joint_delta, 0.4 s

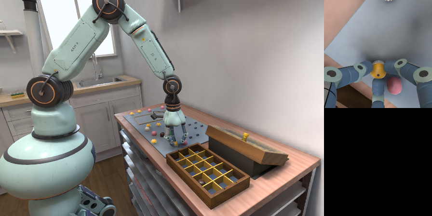R joints 26 32 113 7 28 -46, 386 -201 33, -1 0 -100, 97 25 -1, 19, tips 0 -17 146, 15 9 146, -15 9 146. Torso joints 279. Base. Camera 28 -789 425, 44 84 -32, 87 -48 -8

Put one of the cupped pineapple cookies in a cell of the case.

R525470475495557483485t500505498i495497497m506497497
